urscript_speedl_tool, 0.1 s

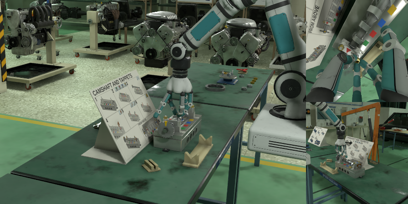R 115 525 1622, 0 100 0, 75 0 -66, 10, tips 0 -13 146, 90 -29 145, 8 11 147, -7 10 146, -100 -33 140. Base. Camera 674, 1 29 96, 100 -3 0

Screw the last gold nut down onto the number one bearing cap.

speedl(in_tool([0.004, 0.002, 0.031, 0.00, 0.01, -0.09]), a=5)
rq_move(255)
set_thumb([0.000, 0.000, 0.000])
set_index([0.000, 0.000, 0.000])
set_middle([0.000, 0.000, 0.000])
set_ring([0.000, 0.000, 0.000])
set_little([0.000, 0.000, 0.000])
set_base([0.000, 0.000, 0.00])
